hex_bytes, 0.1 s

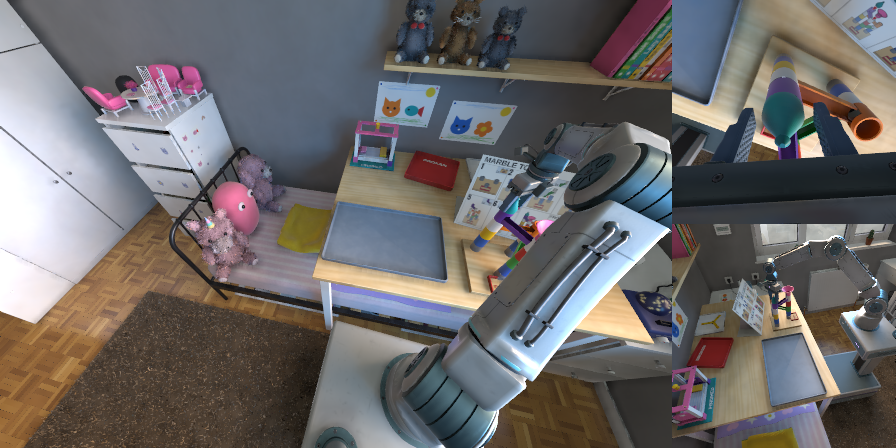R 563 517 499, 0 100 -1, 95 1 31, 54. Base. Camera 784, 0 78 63, 100 0 0

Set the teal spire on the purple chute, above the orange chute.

73B81876780D83B7FF814800800800
